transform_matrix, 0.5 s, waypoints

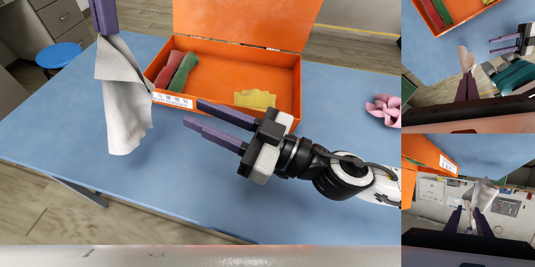R 385 8 182, 51 86 -2, -86 51 -2, 38. L 420 133 334, -21 14 -97, -56 -83 0, 2. Base. Head 0 55. Camera 142 0 460, 57 0 -82, 0 -100 0
right matrix: 0.009 -0.861 0.509 0.385 -0.030 0.509 0.861 0.008 -1.000 -0.023 -0.021 0.182; gripper: 0.038
left matrix: 0.802 -0.560 -0.209 0.420 -0.542 -0.828 0.144 0.133 -0.253 -0.002 -0.967 0.334; gripper: 0.002
base: 0.000 0.000 0.000
head: -0.001 0.959

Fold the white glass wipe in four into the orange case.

right matrix: 0.047 -0.815 0.578 0.380 0.064 0.580 0.812 0.027 -0.997 -0.001 0.080 0.187
left matrix: 0.904 -0.362 -0.229 0.423 -0.351 -0.932 0.089 0.132 -0.245 0.000 -0.969 0.336; gripper: 0.000
